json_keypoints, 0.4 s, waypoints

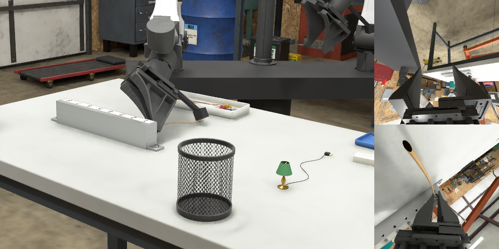R 717 -397 27, 85 -31 -42, 52 54 66, 8. L 269 68 110, 4 -62 -78, 97 21 -13, 75. Camera 1857 -494 389, -95 13 -30, 13 99 3
{"right": {"points": [614.7, -360.0, 77.5, 709.6, -404.9, 17.9, 724.1, -390.0, 36.1]}, "left": {"points": [264.9, 142.6, 203.2, 315.2, 77.8, 103.6, 223.2, 57.6, 115.5]}}

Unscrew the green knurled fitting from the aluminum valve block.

{"right": {"points": [631.8, -342.9, 91.7, 703.4, -411.2, 21.1, 729.5, -384.6, 32.6]}}
